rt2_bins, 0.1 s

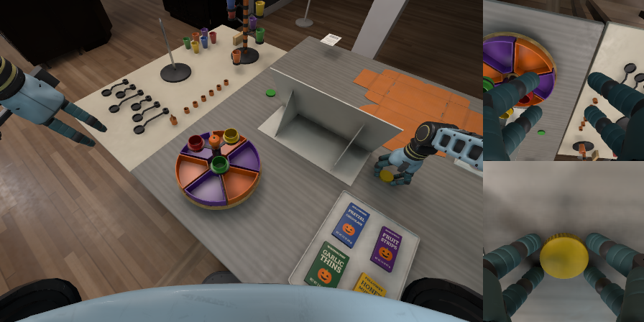R 480 -527 15, 0 0 -100, -64 -77 0, 40, tips 18 -28 131, 19 28 131, -19 28 131, -19 -28 131. L 412 328 337, 22 -14 -97, 51 86 -1, 42, tips 19 29 131, 19 -29 131, -19 -29 131, -19 29 131. Base. Head 0 57. Camera 123 0 659, 54 0 -84, 0 -100 0

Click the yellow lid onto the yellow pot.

0 128 128 128 128 128 128 184 128 129 128 128 127 128 128 127 128 128 129 128 128 128 128 128 128 128 158 128 128 128 128 128 128 128 128 128 128 128 128 128 128 128 128 128
